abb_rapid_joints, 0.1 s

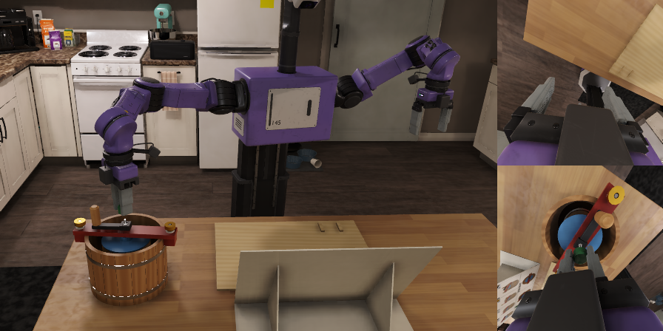R joints 122 70 54 57 67 112 -163, 498 -591 1107, 1 0 -100, -93 -36 -1, 27. L joints 152 48 45 98 -17 -114 72, 478 325 1216, 0 0 -100, 0 -100 0, 94. Torso joints 811. Base. Camera 1561 -667 1695, -85 32 -41, 34 94 3
T_ROB_R: MoveAbsJ [122.4,69.6,54.1,56.8,66.9,111.8,-163.4], vmax, fine, tool0;
T_ROB_R: g_MoveTo 26.8;
T_ROB_L: MoveAbsJ [151.5,48.5,44.6,97.7,-17.3,-114.2,71.7], vmax, fine, tool0;
T_ROB_L: g_MoveTo 94.0;
Set_torso [810.9];
Set_base [0.0,0.0,0.0];

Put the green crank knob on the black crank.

T_ROB_R: MoveAbsJ [120.5,71.0,54.5,59.0,68.3,108.4,-160.7], vmax, fine, tool0;
T_ROB_R: g_MoveTo 20.9;
T_ROB_L: MoveAbsJ [151.5,48.5,44.6,97.7,-17.3,-114.1,71.7], vmax, fine, tool0;
Set_base [-0.1,0.0,0.0];
